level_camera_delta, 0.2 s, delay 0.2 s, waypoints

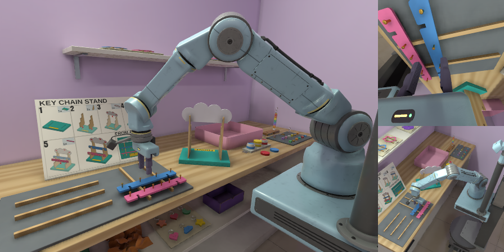R -146 294 630, 0 100 0, -63 0 78, 41. Base. Camera 1151, 1 24 97, 100 -3 0

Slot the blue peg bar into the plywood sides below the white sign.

R499531499500500500501 B500501500
